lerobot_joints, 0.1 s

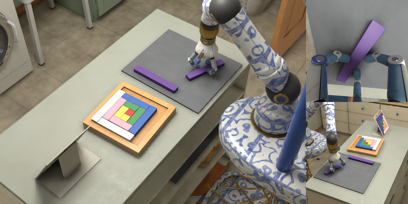R joints -20 38 -48 120 45 41 -37, 432 -127 23, 0 0 -100, 94 -35 0, 37, tips 0 -27 133, 22 14 132, -22 14 132. Torso joints 533. Base. Camera -225 1037 1315, 41 -51 -75, -79 -62 -1
{"j1.pos": -20.3, "j2.pos": 38.4, "j3.pos": -47.9, "j4.pos": 120.1, "j5.pos": 44.9, "j6.pos": 40.9, "j7.pos": -36.8, "grip.pos": 26, "thumb_x.pos": 0.0, "thumb_y.pos": -26.9, "thumb_z.pos": 132.8, "index_x.pos": 22.2, "index_y.pos": 13.8, "index_z.pos": 132.0, "middle_x.pos": -22.1, "middle_y.pos": 13.7, "middle_z.pos": 131.8, "t1.pos": 532.6, "forward.pos": 0.0, "left.pos": 0.0, "turn_left.pos": 0.0}

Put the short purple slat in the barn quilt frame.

{"j1.pos": -24.9, "j2.pos": 35.9, "j3.pos": -51.6, "j4.pos": 119.6, "j5.pos": 41.5, "j6.pos": 44.0, "j7.pos": -30.7, "grip.pos": 24, "thumb_x.pos": 0.0, "thumb_y.pos": -25.3, "thumb_z.pos": 131.8, "index_x.pos": 22.6, "index_y.pos": 11.9, "index_z.pos": 131.6, "middle_x.pos": -22.5, "middle_y.pos": 11.8, "middle_z.pos": 131.3, "t1.pos": 532.7, "forward.pos": 0.0, "left.pos": 0.0, "turn_left.pos": 0.0}
